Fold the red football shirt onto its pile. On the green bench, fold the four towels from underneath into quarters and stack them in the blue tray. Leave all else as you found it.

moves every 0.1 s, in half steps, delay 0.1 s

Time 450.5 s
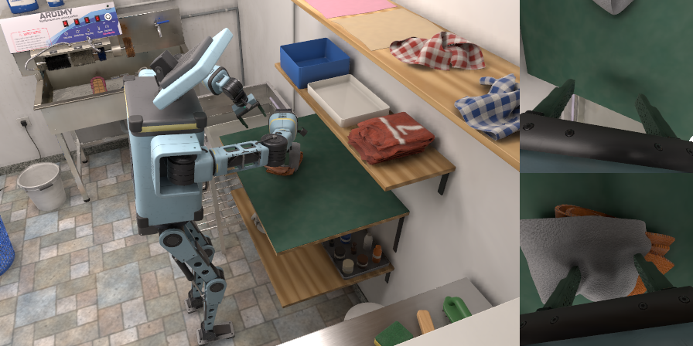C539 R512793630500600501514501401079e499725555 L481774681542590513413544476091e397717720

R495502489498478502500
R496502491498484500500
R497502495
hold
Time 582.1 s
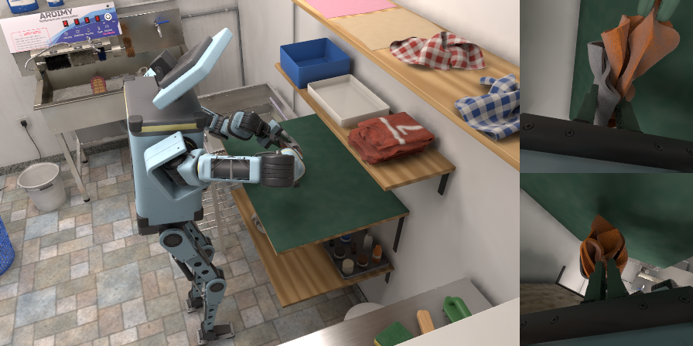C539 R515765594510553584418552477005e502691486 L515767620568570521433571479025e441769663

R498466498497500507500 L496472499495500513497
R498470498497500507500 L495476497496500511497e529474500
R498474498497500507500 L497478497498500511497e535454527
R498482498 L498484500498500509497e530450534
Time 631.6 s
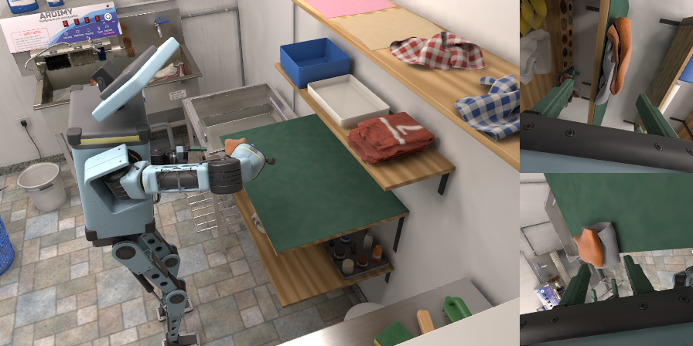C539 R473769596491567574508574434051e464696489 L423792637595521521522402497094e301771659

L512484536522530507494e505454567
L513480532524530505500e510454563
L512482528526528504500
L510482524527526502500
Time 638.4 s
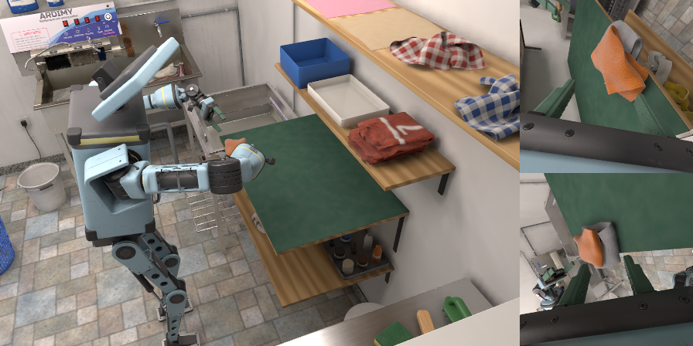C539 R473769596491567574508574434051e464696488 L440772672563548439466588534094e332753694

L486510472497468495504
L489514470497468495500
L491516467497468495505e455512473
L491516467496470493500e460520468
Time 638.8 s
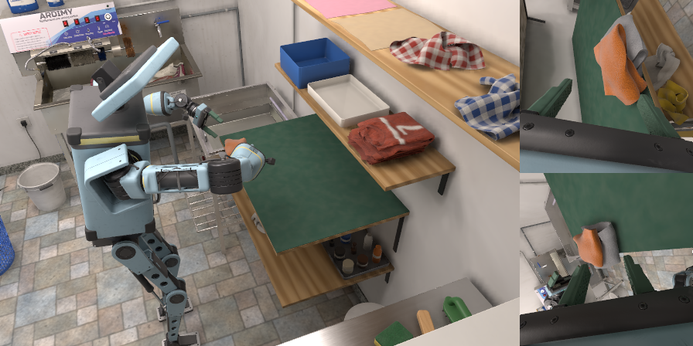C539 R473769596491567574508574434051e464696488 L437775665577545455462590524103e319753690

L490518465496470493504
L490520463497468495500
L494518464497468495503
L500526463499468494500
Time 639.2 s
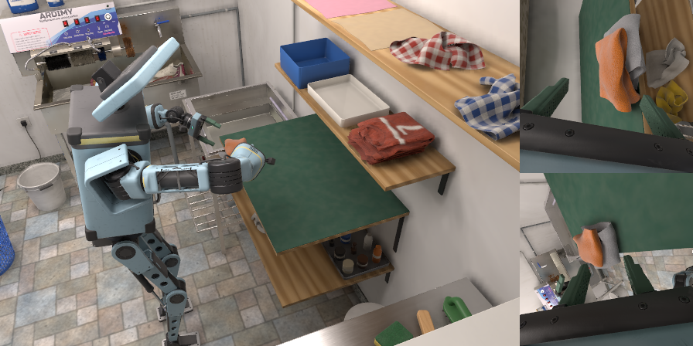C539 R473769596491567574508574434051e464696489 L435778658588539473463592512110e311760680

L507532459499468494500
L514534454499468494500
L520538450499470496500
L519534457501474496500
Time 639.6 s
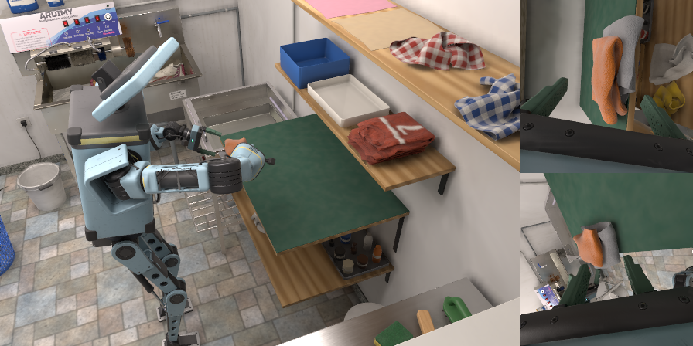C539 R473769596491567574508574434051e464696489 L437785648593535493465594502110e310780650

L515526468502482498500e521524376
L507514484500490500500
hold
hold
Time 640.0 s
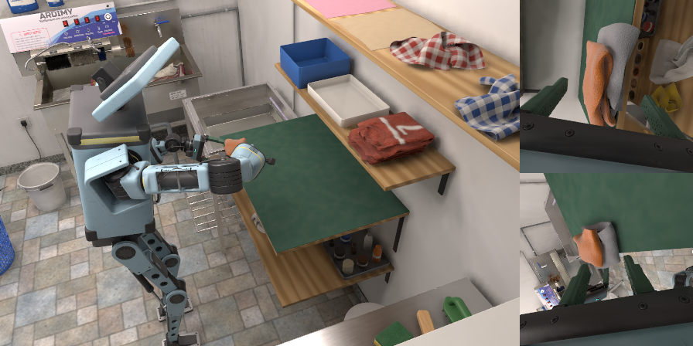C539 R473769596491567574508574434051e464696489 L440790642594534504466594499110e314786624

hold
hold
R491506504502506500500
R479510507506512499506
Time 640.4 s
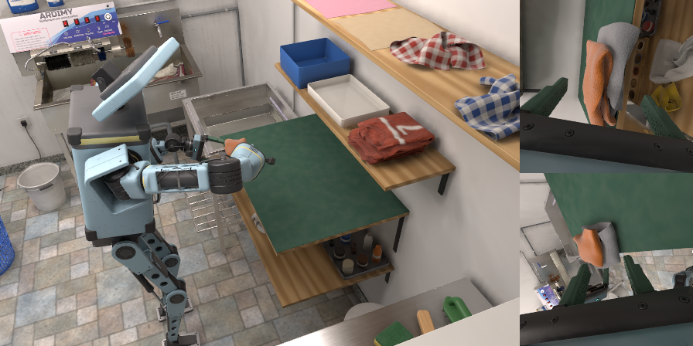C539 R473769596491567574508575434051e464696489 L440790642594534504466594499110e314786624

R464512512510520500500 L500500500
R456516514513524501504
R458518512514528499500e485440587
R461520509514530497504e493482567
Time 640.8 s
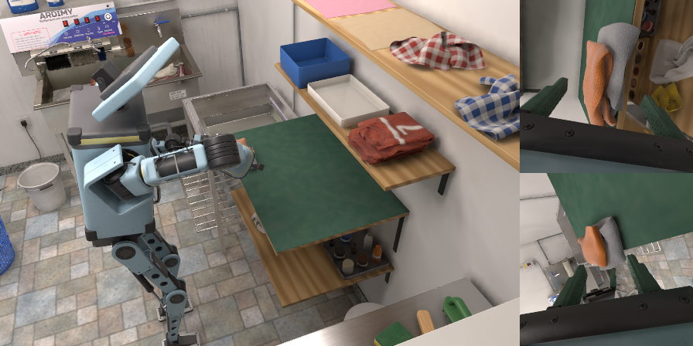C539 R464772599503561579498580439061e462683500 L440790642594534504466594499110e314786624

R463524510512530497500e501510557
R464526512512530499504e505534550
R467530518514530497500e513560538
R470532521513528495503e515584529
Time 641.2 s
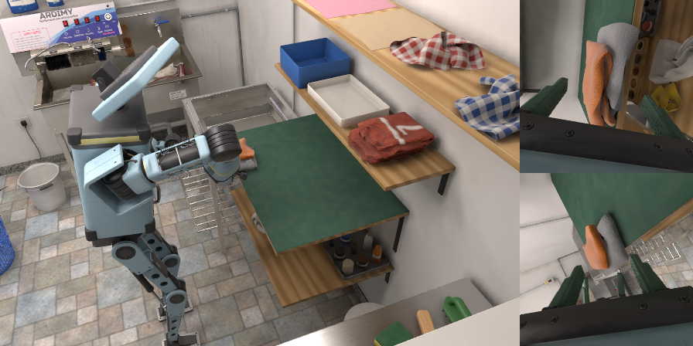C539 R456777601522553582486585449069e462684513 L440790642594534504466594499110e314786624

R472540523511528495500e515606523
R475538524513528495503e508620519
R478540528513530495500e500630516
R482538531511530493500e487632517
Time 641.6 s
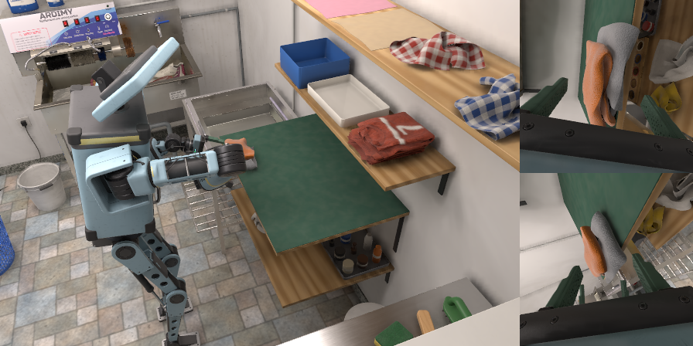C539 R450786607541545580480590460075e465706519 L440790642594534504466594499110e314786624

R487536534511528493500e477622524
R491534535511528493503e470606529
R496526530509524494500e470578531
R499516523505516495500
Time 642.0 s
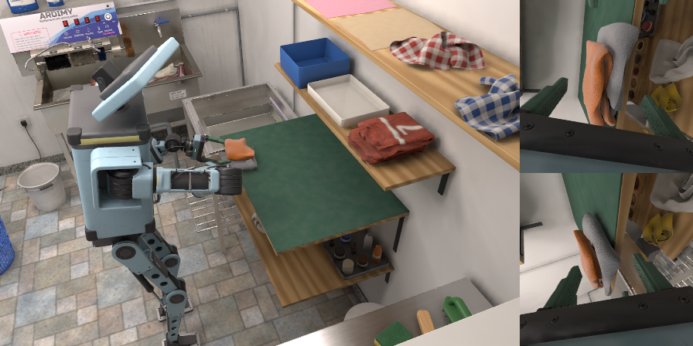C539 R448793614559537572477593472078e460732524 L440790642594534504466594499110e314786624

R499508513503508497500
hold
hold
hold
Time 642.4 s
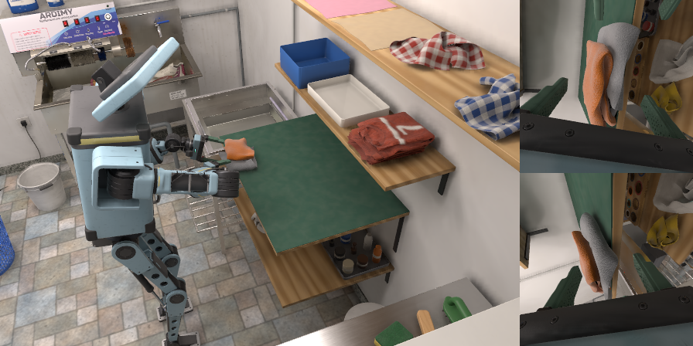C539 R448795616564534569477594475078e457738528 L440790642594534504466594499110e314786624

R506502509498502500497
R514504517498506502500
R520504526498510502492
R525504531498512502489
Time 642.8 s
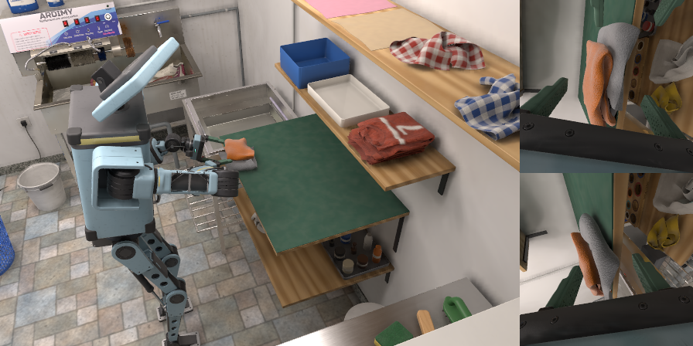C539 R450796619565535567475594475068e456738529 L440790642594534504466594499110e314786624

R521504528497512503500
R515504521497508503488
R506504509
R500504500500502500488
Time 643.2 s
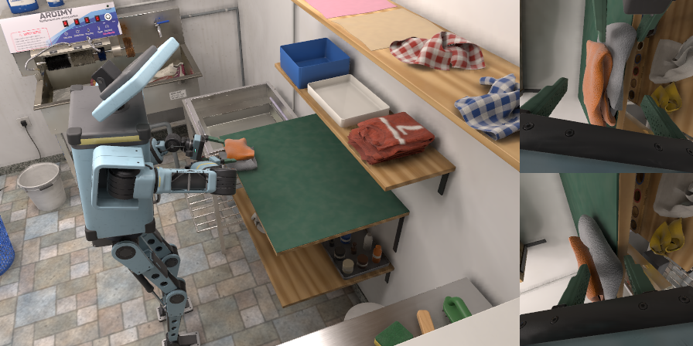C539 R454796624569538561472593475052e454740534 L440790642594534504466594499110e314786624

R497504497
R495506497500500500488e499498504
R495506497
R495506497500500500490
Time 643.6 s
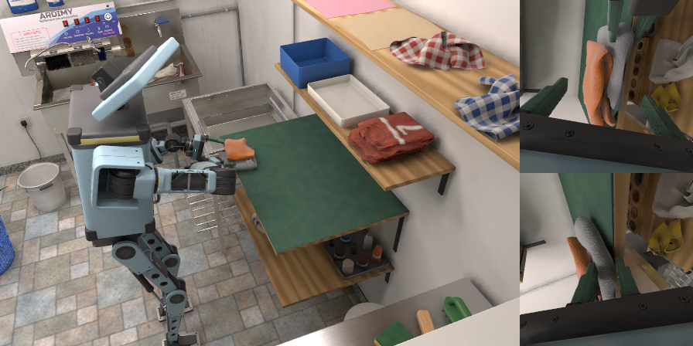C539 R453798623570538561472593475028e454740534 L440790642594534504466594499110e314786624

R497508497
R497510497
hold
hold
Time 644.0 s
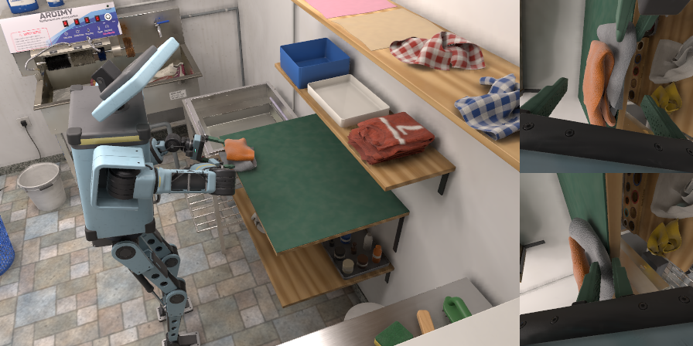C539 R453799623570538561472593475018e453741534 L440790642594534504466594499110e314786624

hold
R500500500500500500496
hold
R500500500500500500496
hold
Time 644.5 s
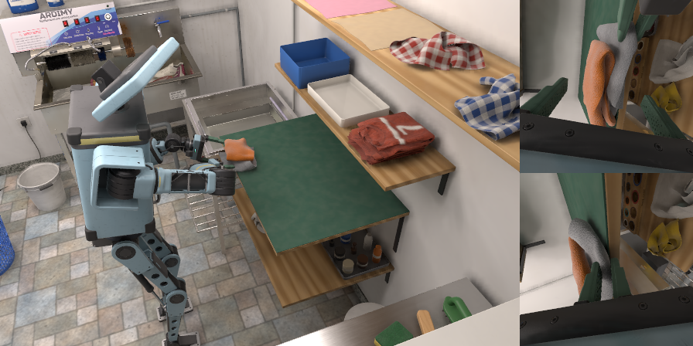C539 R453799623570537561472593475015e453741534 L440790642594534504466594499110e314786624

R500502498500500500496
hold
hold
hold
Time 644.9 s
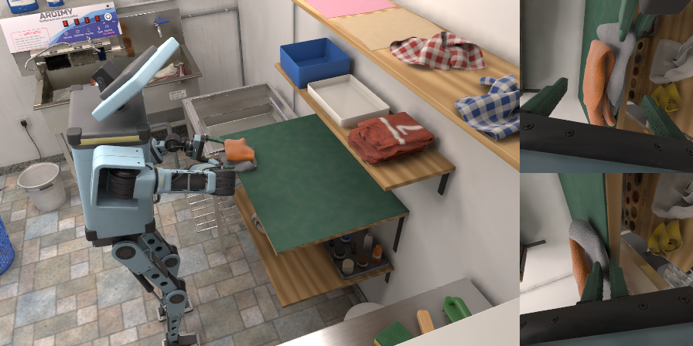C539 R453799623570537561473593476010e453741534 L440790642594534504466594499110e314786624

R498502500500500502497
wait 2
R500502498
hold
R498498498500500500500
R498490498502500498500
R498480498503500495500
R496470499505500495500
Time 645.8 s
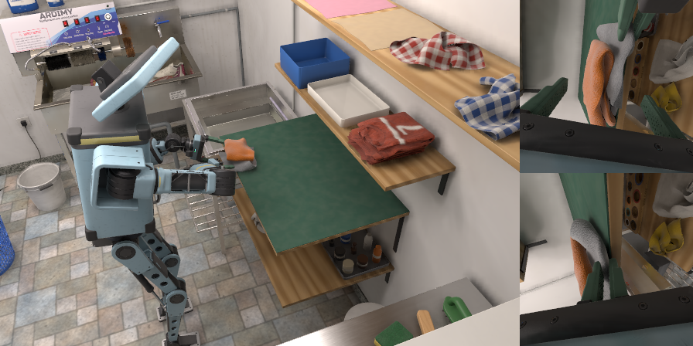C539 R453798623570536562473593476010e453741534 L440790642594534504466594499110e314786624

R495464497506500492497
R495464497506500492500
R495466497506500492500e505486503
R491466498506500492500e503486505
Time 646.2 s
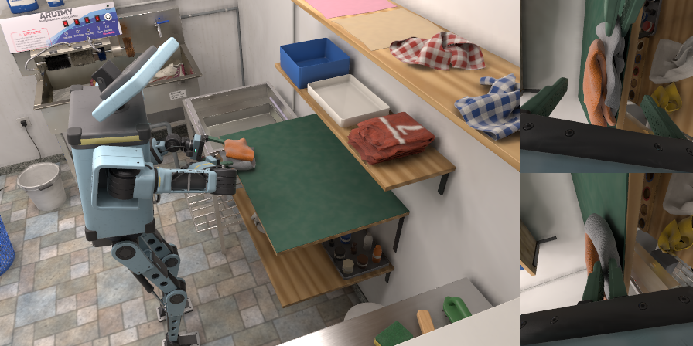C539 R452791622572530563478595480009e454739533 L440790642594534504466594499110e314786624

R491472498507500494500e501490504
R493480497e500494502
R496488499502500498500e500498500
R498496500502500498500e500502500
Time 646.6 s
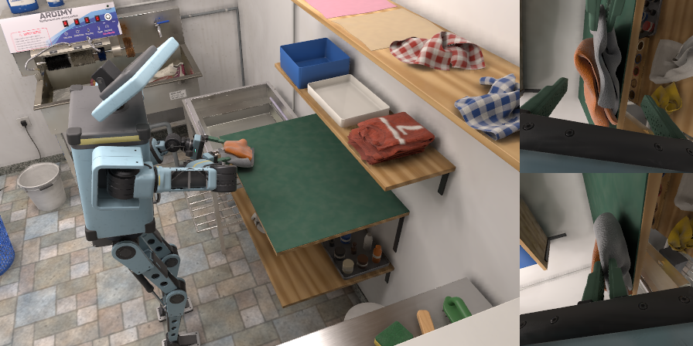C539 R450785622573525564481597484008e455737534 L440790642594534504466594499110e314786624

hold
hold
hold
hold
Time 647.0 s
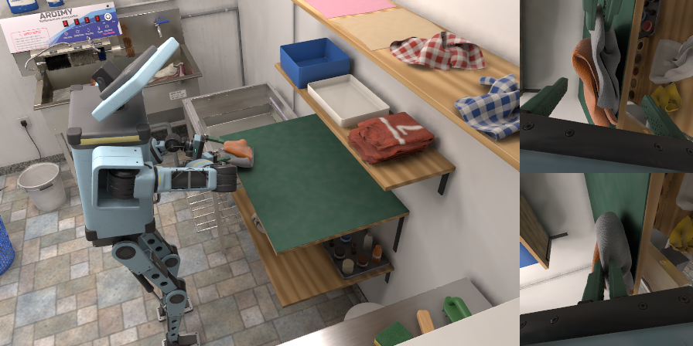C539 R450785622573524564482597484008e455737534 L440790642594534504466594499110e314786624

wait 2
L506496501498500498500
L513492503493498497500e521508483
L520486506489496498500e535512465
L524482507485496497500e544512459
L530480508485496497500e550512460
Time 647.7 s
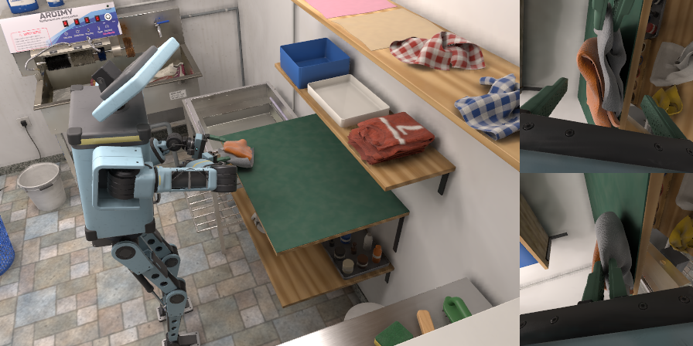C539 R450785622573524564482597484008e455737534 L442788643594533504467594494110e318788620

L530488508487494497500
L532492505489496496500
L532492505491498498500
L534494505496498499500
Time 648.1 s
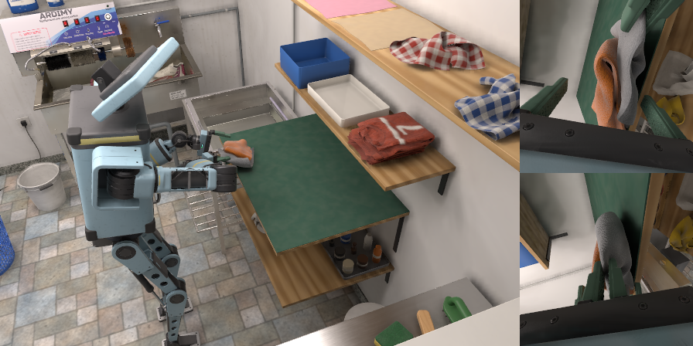C539 R450785622573524564482597484008e455737534 L449785644595531504470594484110e328790614

L533498503
L527500500
L518500500
L510500500
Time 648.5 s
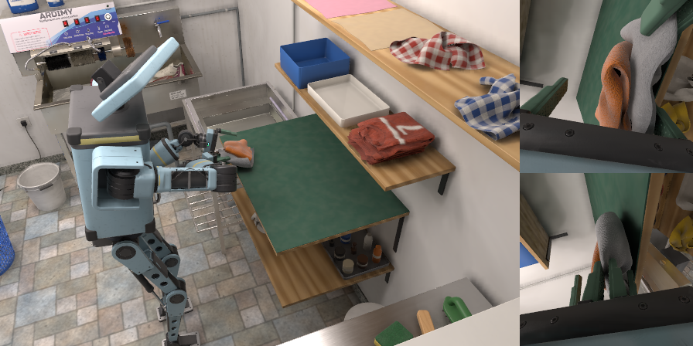C539 R450785622573524564482597484008e455737534 L456784644595531504471594482110e336791614

hold
hold
R498494500
R494486501
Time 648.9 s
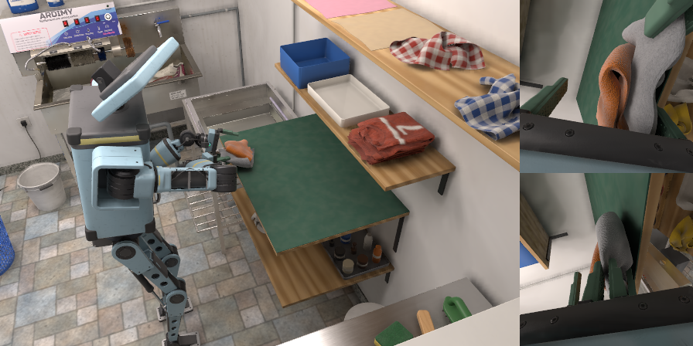C539 R450785622573524564482597484008e455737534 L457784644595531504471594482110e337791614

R492480502
R490476502
R490478502
R492484502
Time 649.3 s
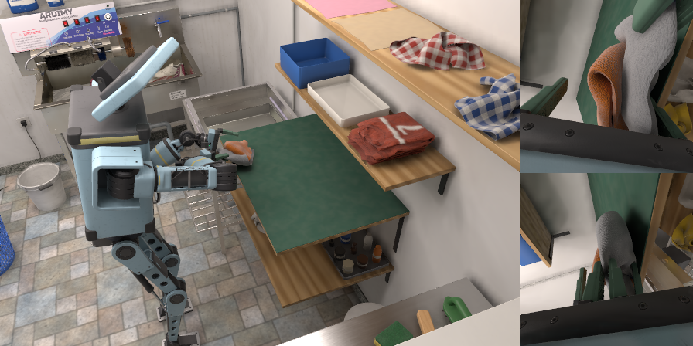C539 R448780622573524564482597484008e455736535 L457784644595531504471594482110e337791614

hold
R500496502
hold
hold
hold
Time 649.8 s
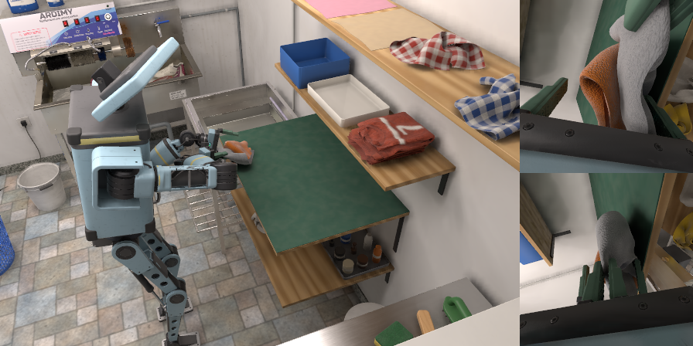C539 R448779623573524564482597484008e455735535 L457784644595531504471594482110e337791614

hold
R498506498 L500502500500500500497
R497512497 L500504500500500500491
R495520495 L500504500
R496524493 L502504500500500500493
R496528493e496510501 L502504498
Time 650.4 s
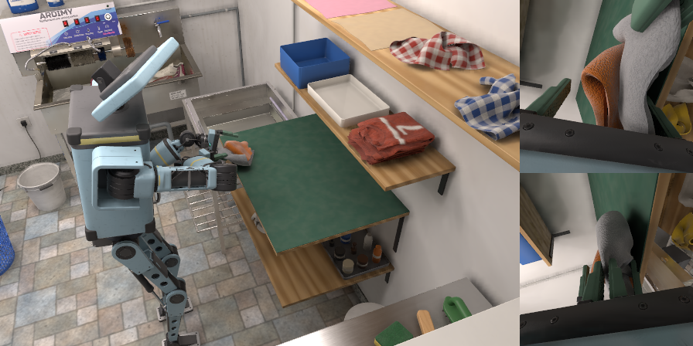C539 R447781622573524564482597484008e455737535 L457785644595531504471594481101e337791614

R497528495498500500500 L500504498500500500494
R497528495498500502500 L500506500
R499530494497500503500 L500506500500500500497
R499524496
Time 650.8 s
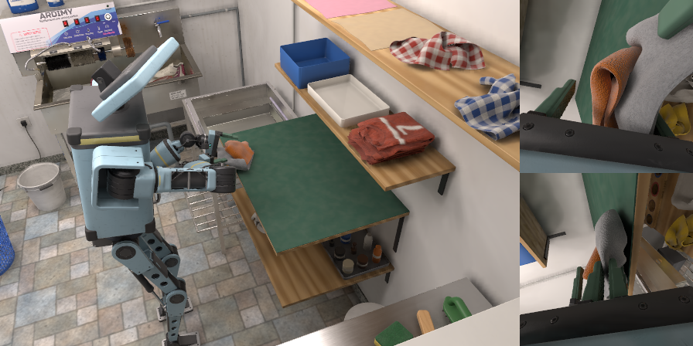C539 R446787621573525564481597483008e453739535 L457786644595531504470594481088e337791614

R500516498498500502500 L500504498
hold
R500504500
hold
